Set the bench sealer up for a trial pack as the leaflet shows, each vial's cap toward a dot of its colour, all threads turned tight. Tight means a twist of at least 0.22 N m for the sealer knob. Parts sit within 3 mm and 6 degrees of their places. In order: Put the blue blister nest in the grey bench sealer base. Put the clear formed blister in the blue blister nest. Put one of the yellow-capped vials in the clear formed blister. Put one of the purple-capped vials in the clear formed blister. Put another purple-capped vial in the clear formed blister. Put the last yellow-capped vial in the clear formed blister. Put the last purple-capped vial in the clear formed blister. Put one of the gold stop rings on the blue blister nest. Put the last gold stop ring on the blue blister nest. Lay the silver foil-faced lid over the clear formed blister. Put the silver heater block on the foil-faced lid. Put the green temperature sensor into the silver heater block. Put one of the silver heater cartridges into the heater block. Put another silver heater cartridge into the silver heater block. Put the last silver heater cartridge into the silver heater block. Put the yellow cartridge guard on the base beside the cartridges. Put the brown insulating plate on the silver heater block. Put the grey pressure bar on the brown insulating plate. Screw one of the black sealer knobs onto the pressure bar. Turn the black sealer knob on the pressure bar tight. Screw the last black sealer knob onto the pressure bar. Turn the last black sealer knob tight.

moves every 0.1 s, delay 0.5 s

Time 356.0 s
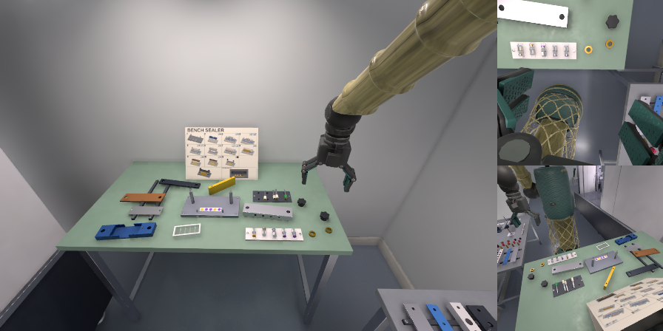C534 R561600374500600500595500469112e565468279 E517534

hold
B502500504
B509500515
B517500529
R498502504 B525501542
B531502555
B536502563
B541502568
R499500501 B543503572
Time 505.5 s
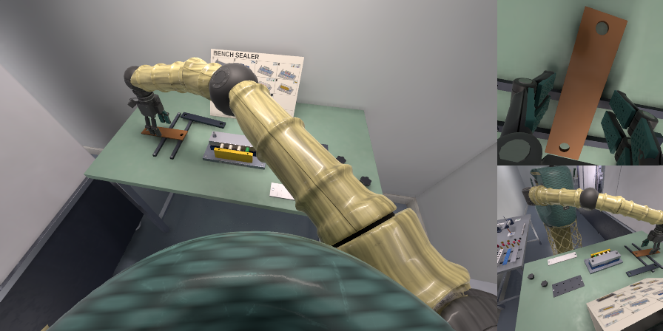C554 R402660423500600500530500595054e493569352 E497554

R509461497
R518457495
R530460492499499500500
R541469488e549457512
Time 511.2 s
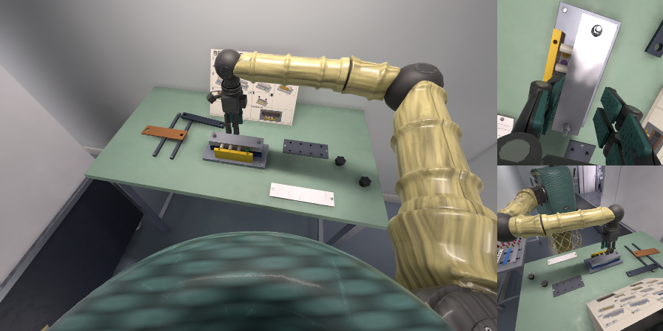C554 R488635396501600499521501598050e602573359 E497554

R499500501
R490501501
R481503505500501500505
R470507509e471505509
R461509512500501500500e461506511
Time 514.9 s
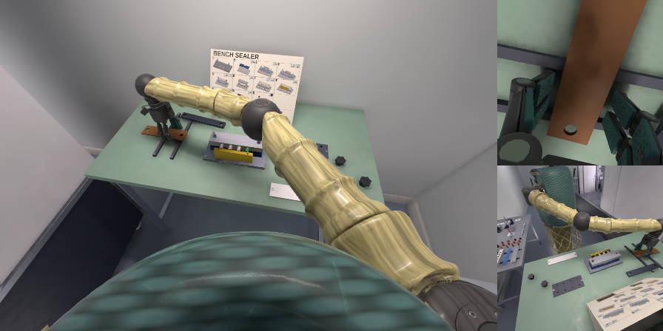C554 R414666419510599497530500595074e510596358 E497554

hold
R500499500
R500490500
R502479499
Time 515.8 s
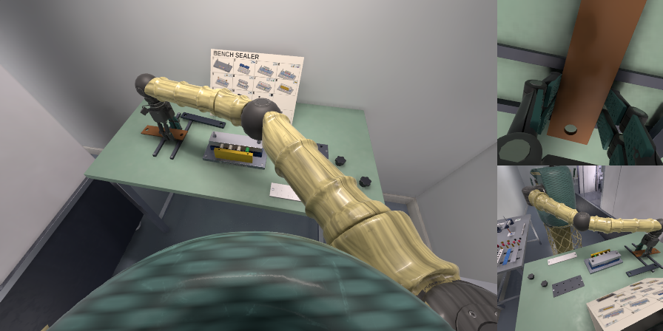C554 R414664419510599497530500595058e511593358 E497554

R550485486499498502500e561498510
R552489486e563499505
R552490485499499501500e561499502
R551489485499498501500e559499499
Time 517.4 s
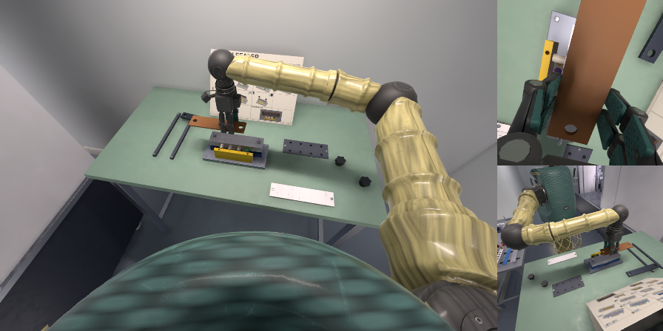C554 R489635397502600500523499597058e604586357 E497554

R500503500
hold
hold
R500505499
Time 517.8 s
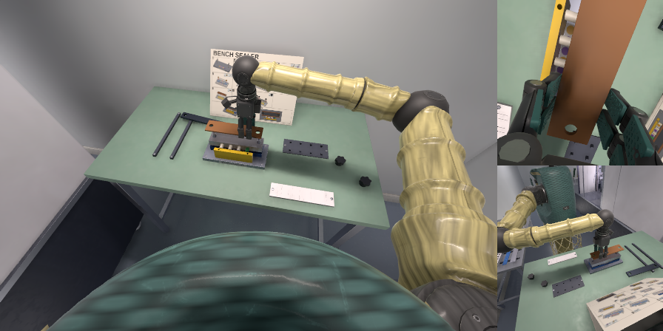C554 R501640393500600499521501598058e614589352 E497554

R500511499499500500500
R500516499
R500517499e498510499
R500514499e500511498
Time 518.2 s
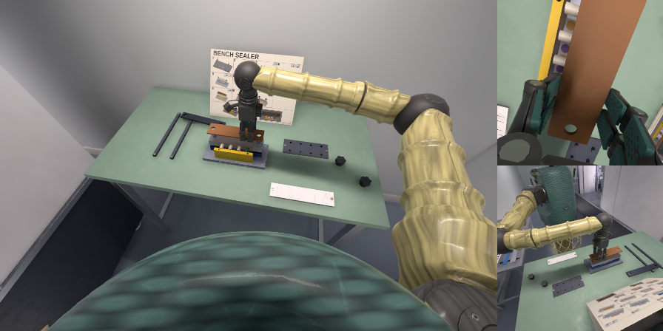C554 R502642394500600500521500598058e614589352 E497554

R500510500
R500505500
hold
hold
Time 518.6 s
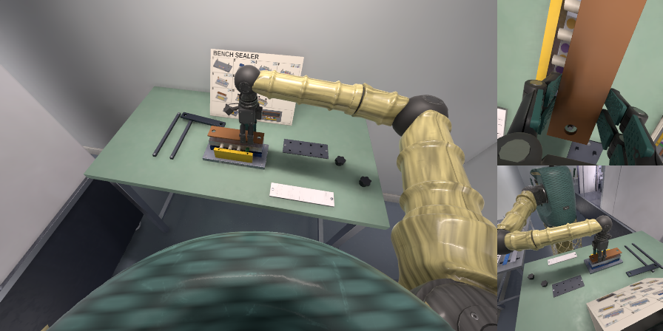C554 R502648393500600499521501598058e614592352 E497554

R500501500500500500511
hold
hold
hold
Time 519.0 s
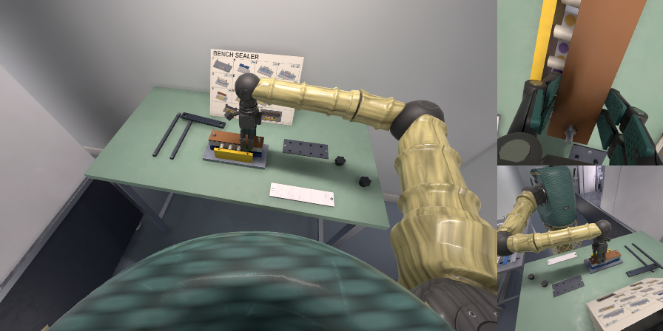C554 R502651393500600499521501598058e614593352 E497554

R499494500
R498484501
R491476507e492488506
R481475516500501499500e478490512
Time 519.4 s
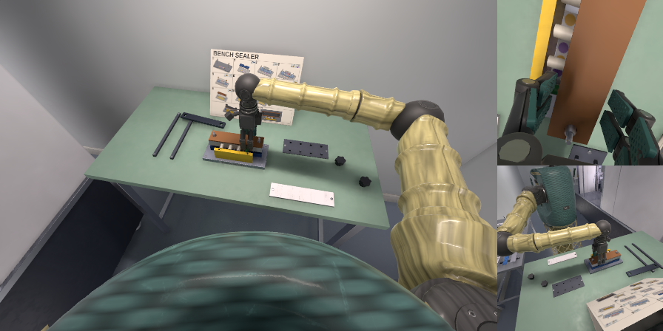C554 R502652393500600499521501598069e614594351 E497554

R470482525500501499496e467492516
R463494531500502500500e459497517
R460503534e453500517
R460508535501502500500e452502515
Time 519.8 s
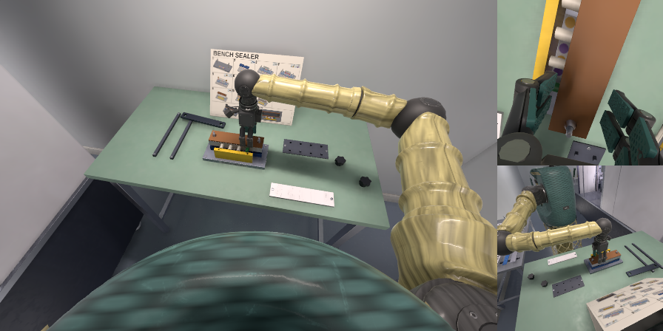C554 R500646395500600499521501598069e612590353 E497554

R459510535501502500495e450504513
R459511535e449502511
R460511534501502500500e448501509
R460510534e448502506
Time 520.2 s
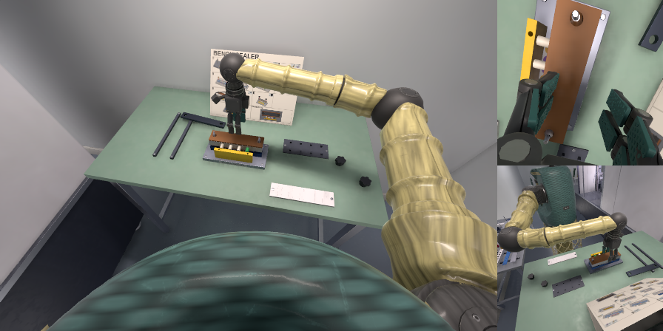C554 R486642407501600498523502597065e596589360 E497554

R460511534502502501494e447503504
R461512534e445501502
R465514531502501500500e446501499
R469516526502501500500e450502497
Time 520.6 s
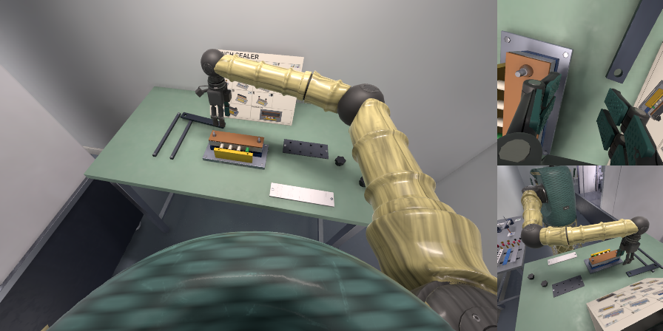C554 R469647423501600497526502597060e573590365 E497554

R477517519502501500500e460506496
R487517512502501500500
R495513506
hold
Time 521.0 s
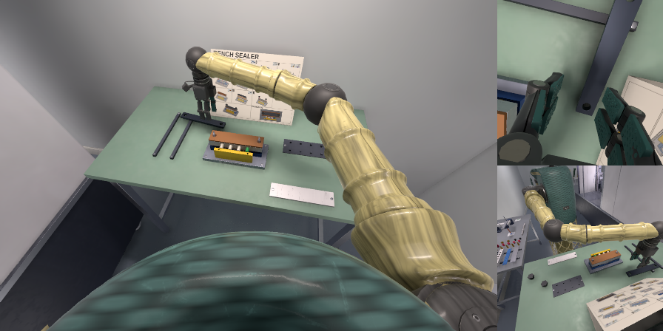C554 R453652437501600498528502596054e549590366 E497554

hold
hold
R500504500501500502500
R501509501502500505500
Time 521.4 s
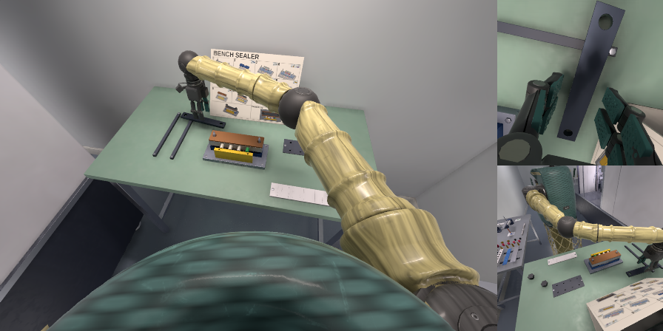C554 R446658443501600499529501596054e536592365 E497554

R502514501502500505500
R502517501501500504500
R499516500
R499512500e499510498
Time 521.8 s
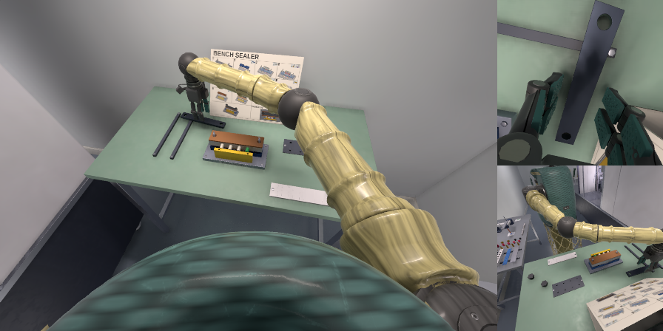C554 R446659443500600500529500596054e537593365 E497554

hold
R500501500
R500499500
hold
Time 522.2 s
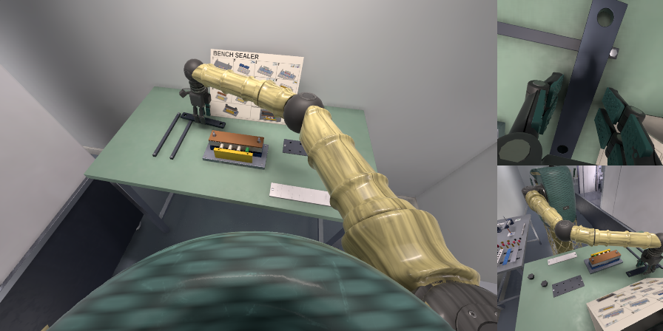C554 R447666444494600502529500596054e541597365 E497554

R500500500500500500473
hold
hold
hold
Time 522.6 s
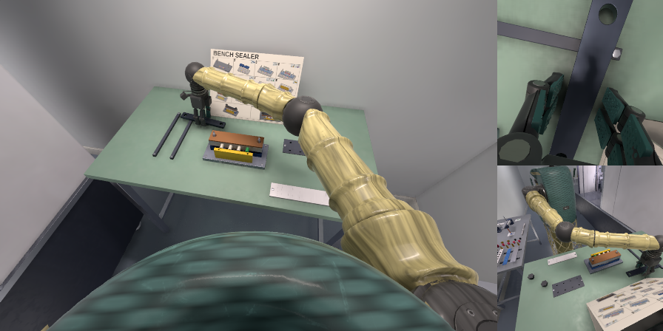C554 R447667444494600502529500596054e540599364 E497554

R500498500
R501489498
R504478495
R512468487501499500500e527487505
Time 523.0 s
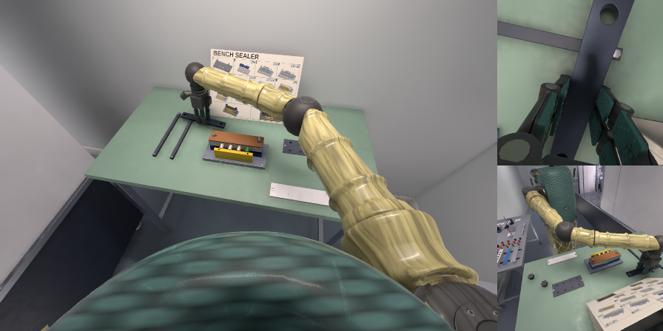C554 R447667444494600502529500596036e541599364 E497554

R522464477500498499500e541489504
R529468469499498499500
R533473465499498499500
R535477462499498498500e551493498
R535478460498498498500e549496495
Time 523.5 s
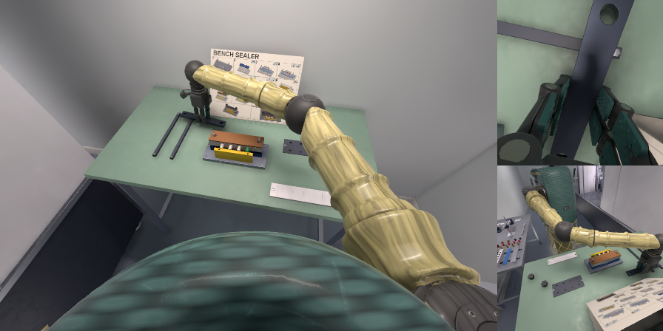C554 R448662442494600502529500596036e547595365 E497554

R535479461498498498500e546493494
R535480461498498498500e543493493
R535481461498498498500
R534482462499498498500
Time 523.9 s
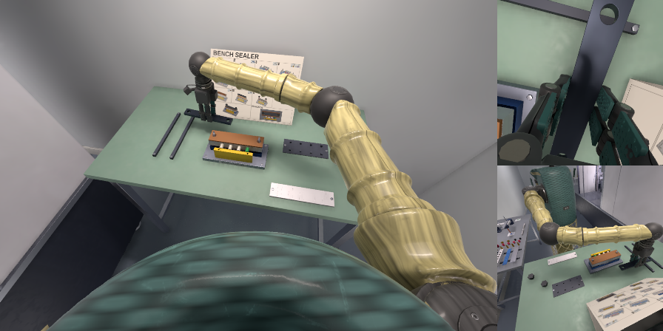C554 R460650428496600503526499596036e569591365 E497554

R531486466499498499500e536495490
R527492469498498499500e530501490
R519502479
R510507489
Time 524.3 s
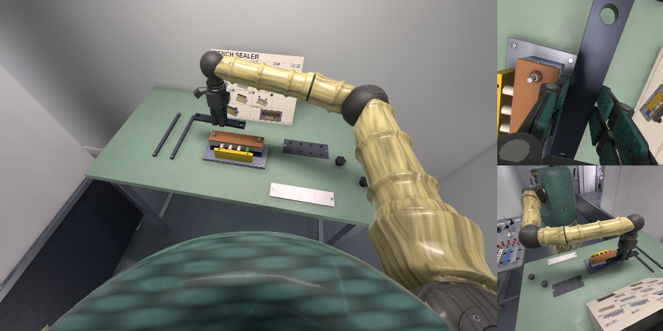C554 R475643411498600501524499597036e588589362 E497554

R503506495
hold
hold
hold
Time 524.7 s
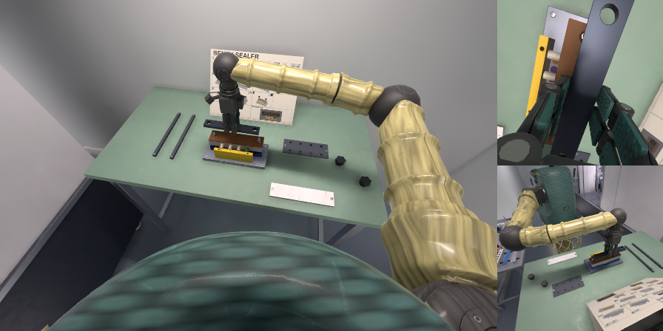C554 R488639397500600500521500598036e602587358 E497554

hold
R500501499501500499500
R501505499502500499500
R501509499e500507499
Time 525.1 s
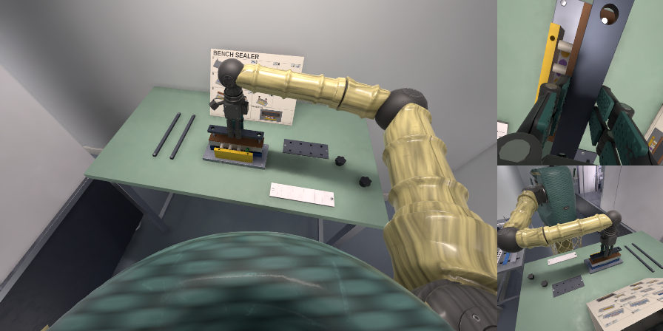C554 R489641395500600499521501598036e603588357 E497554

R500512499
R499511500
R499507500
R500502499
hold
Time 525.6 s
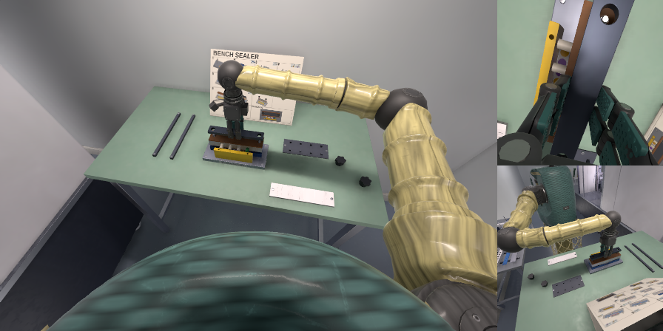C554 R490644395501600501521499598036e603590357 E497554

hold
hold
hold
hold
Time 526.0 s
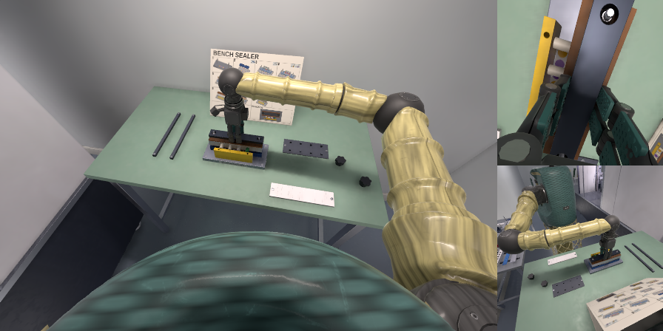C554 R489648395501600501521499598036e603591357 E497554

hold
R500496499
hold
R500497499
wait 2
R500500499500500500511
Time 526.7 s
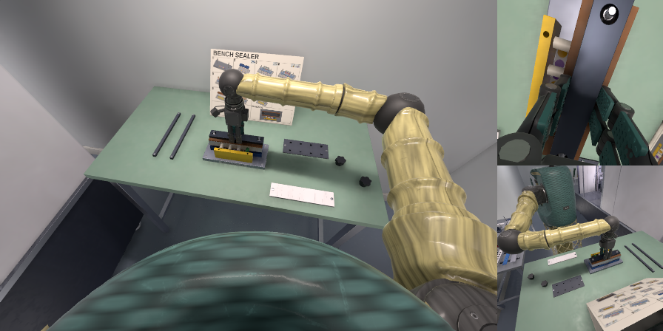C554 R490649395501600501521499598036e603591357 E497554

hold
hold
hold
R500495500
R500484500e500493501
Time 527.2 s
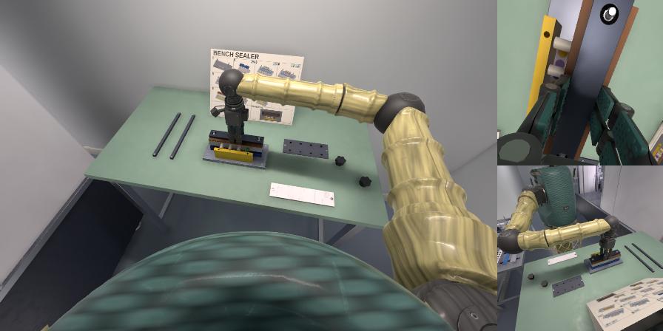C554 R490649395501600501521499598036e603591357 E497554

R506474499500498500500e506490499
R518470496500495500500e516486495
R533477494500491500500e530489488
R546492493500488500500e541494481
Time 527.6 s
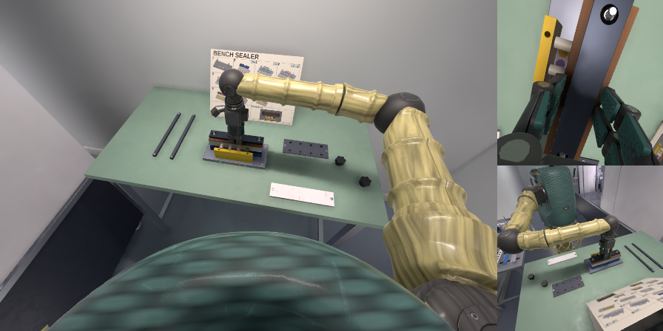C554 R490648395501600501521499598047e603591357 E497554

R552504492499486500500e546499476
R554507492499486500500e546501473
R553508492499486499500e545501471
R553508492499486499500e544499469
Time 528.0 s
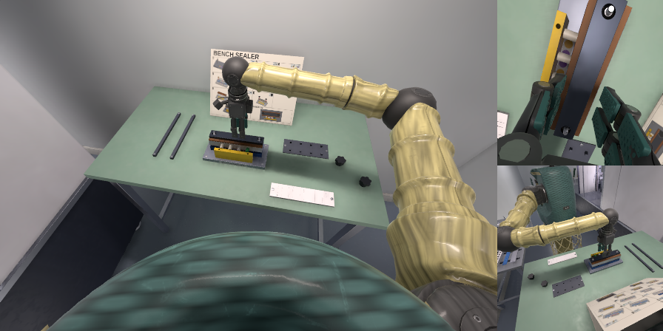C554 R497637394501600502513498599047e611586354 E497554

R552507492500485500504e542499467
R553507491500485500500e539499466
R553507491499486499500e539499464
R553507492499486499500e537496463
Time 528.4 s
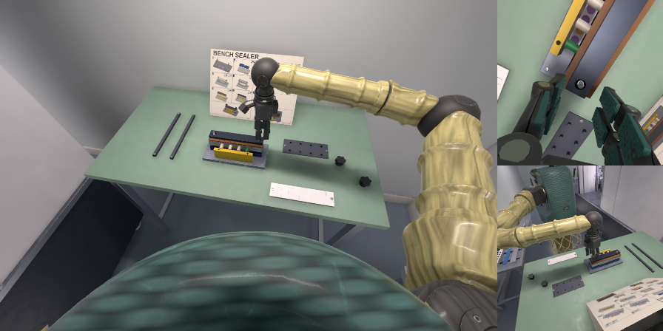C554 R520639390500600501492499600047e630586343 E497554

R553507492500486500505e535495461
R553507491500486500500e532498460
R553508491499486499500e530498460
R552508492499486499500e527496461
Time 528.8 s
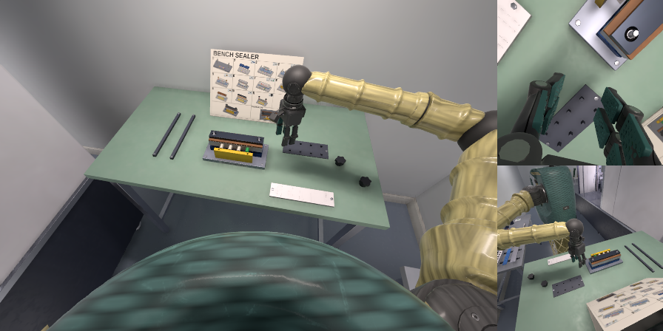C554 R543642386500600501471499596051e648585327 E497554

R552507492500486500500e525495460
R553507491500486500500e524495458
R549509492500487500500e520497462
R542513493500488499500
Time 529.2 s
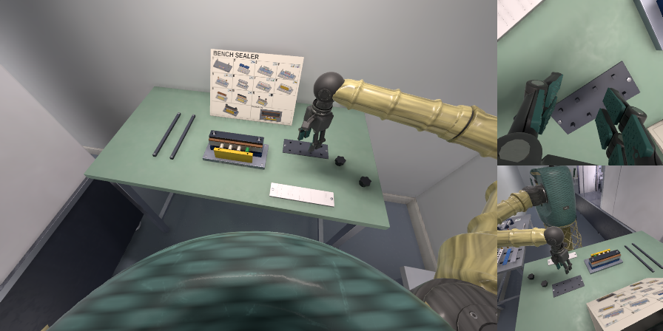C554 R567646382500600501451500587056e662584310 E497554

R530516495500491499500
R516516498
R505513499500499500500
hold
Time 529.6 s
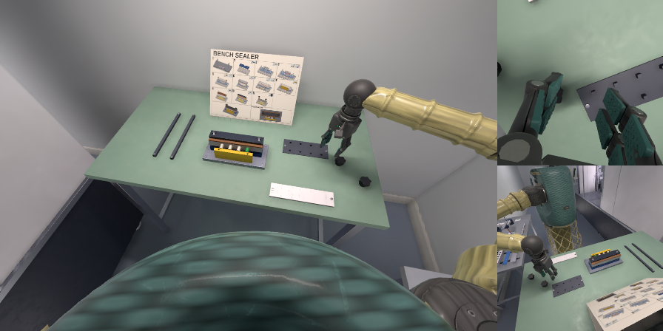C554 R589650379499600500434499575056e672582292 E497554

hold
hold
hold
R500500500
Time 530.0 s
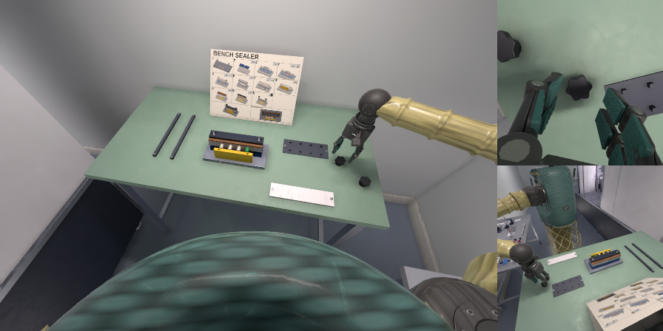C554 R598656377500600500428500569056e675582286 E497554

R499500500
hold
hold
hold
R499507500499500499500
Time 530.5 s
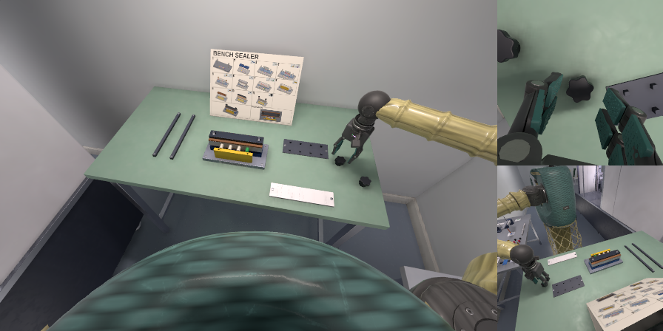C554 R598657377500600500428500569056e675582286 E497554

R499514499
R499518499
R499518499
R499515499
R499511500
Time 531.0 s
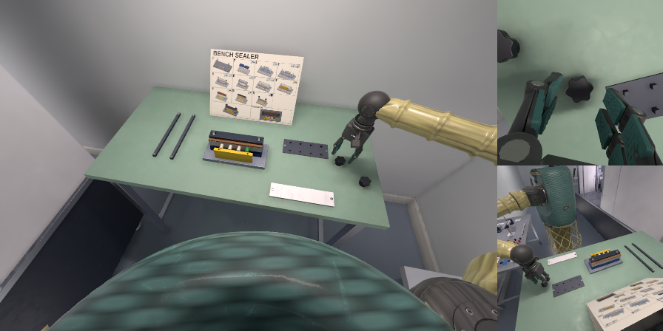C554 R598658377500600500428500569056e675582287 E497554

R500506500
hold
hold
hold
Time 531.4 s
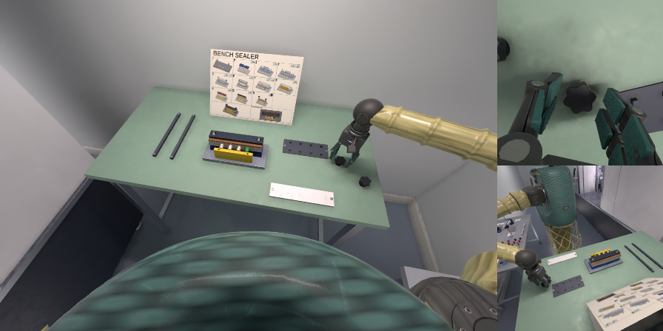C554 R598665377501600499428501569056e674584288 E497554

R499499500500500500473
hold
hold
hold
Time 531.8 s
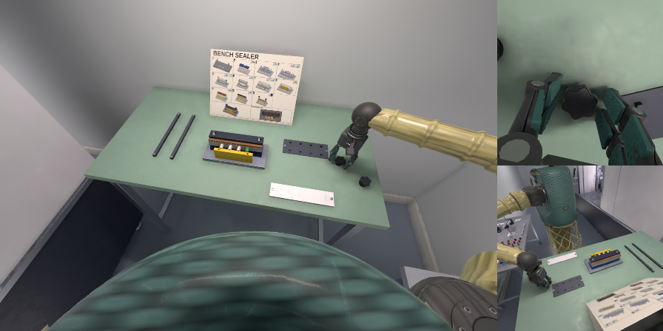C554 R598667377501600499428501569056e674584288 E497554

R499498500
R497489500500499499500e501500499
R493479500500497500500e499499502
R481473502500492500504e496496510
R469471504500488500500e491496520
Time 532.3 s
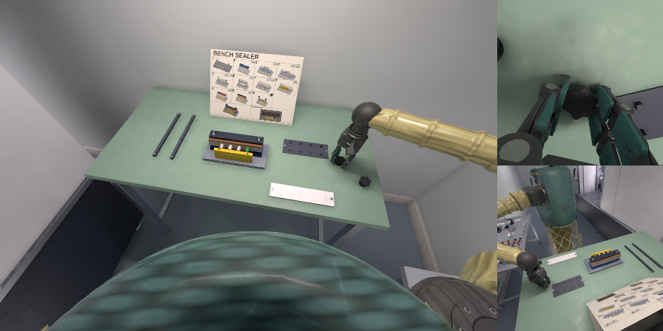C554 R598667377501600499428501569036e674584288 E497554

R460476506500484499500e486501528
R456482507500482500500
R455486507500481500500
R455487507500481500500
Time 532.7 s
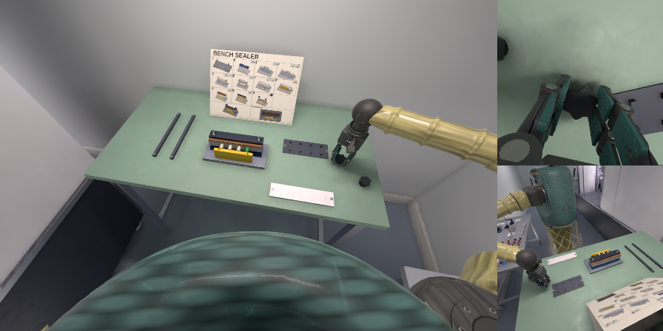C554 R596661377501600500425501566036e673583289 E497554

R454487506500481501500e477503534
R454487506500481501500
R455487506500481500500
R455487507500481500500e473498534
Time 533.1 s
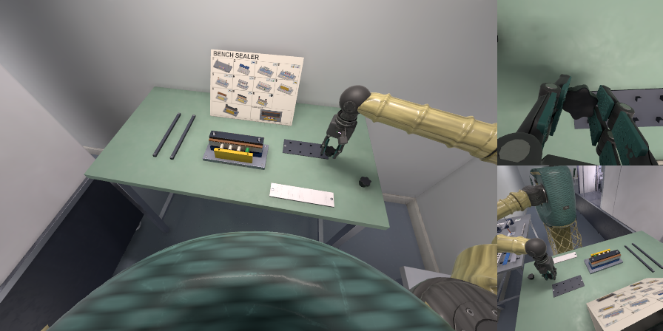C554 R579652380501600500411501546036e667584302 E497554

R455488507500481500500e471501533
R455488507500482501500e471499531
R455487507500482501500e470497530
R455487506500481500500e468496530
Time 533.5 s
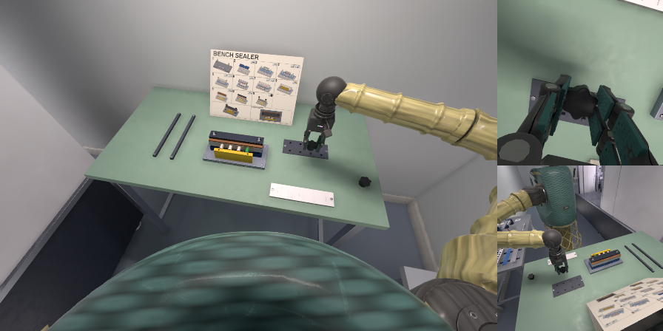C554 R559647383501600500402501519036e657583317 E497554

R455488506500481500500e466498529
R457490506500482500500e466497527
R461494506500484501500e469497523
R466499505501486501500e474501518
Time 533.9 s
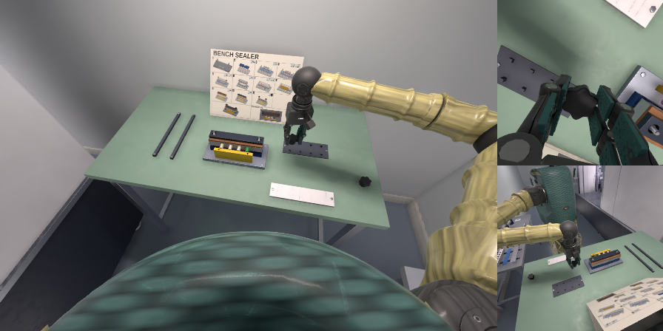C554 R540641386500600500400500491036e644583332 E497554

R477506503501490501500e480505512
R487511502500495500500
R495509500500498500500
hold
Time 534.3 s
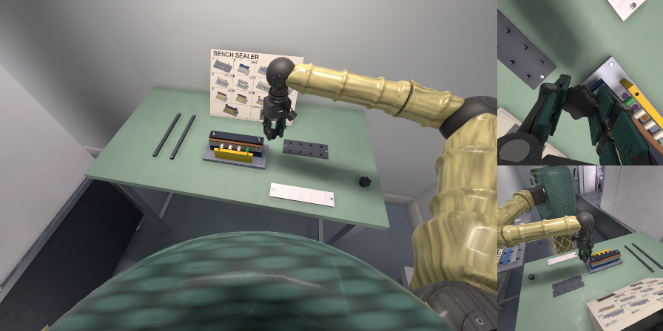C554 R521636390501600500407501464036e630581344 E497554

hold
hold
hold
hold
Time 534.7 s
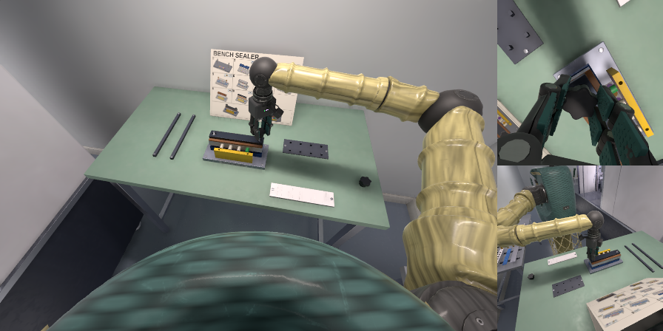C554 R512639391500600500412500452036e624583347 E497554

hold
hold
R500500500
hold
hold
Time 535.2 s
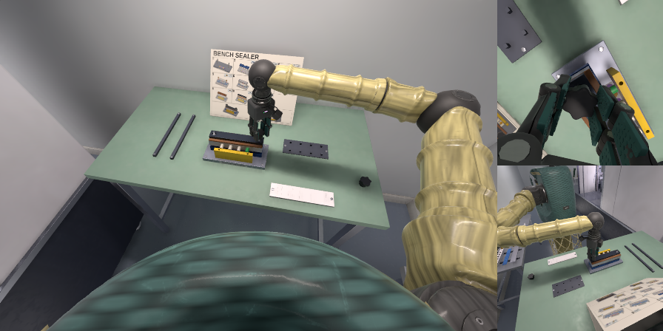C554 R513640391500600500412500452036e624583347 E497554

hold
R500503499
R499506499501500499500
R499507499
R499506499501503500500
R500504499501521500500e501506499
R500502499500540500500e499507500
R499502500500549500500e499507500
R499502499500550500500e499506500
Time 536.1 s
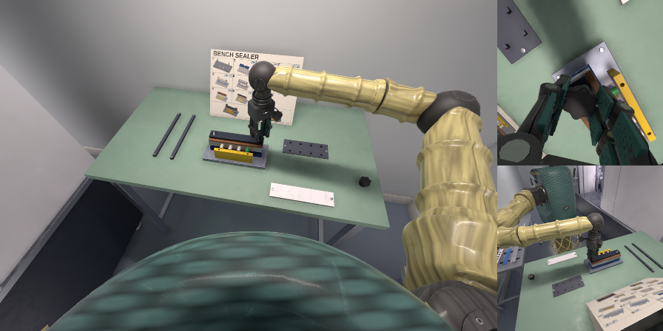C554 R512642391501600501412501452036e624584347 E497554

R499502500500551500500e499506500
R499502500500551500500e499506500
R499502500500551500500e499505500
R499502500500552500500e501506499
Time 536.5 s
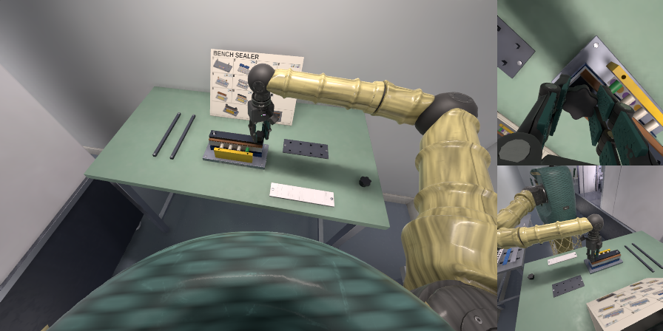C554 R512642391501600501401501490036e624585347 E497554

R500502500500553500500e500507499
R500502500500553500500e500507499
R500502500500553500500e500506499
R499502500500553500500e500507499
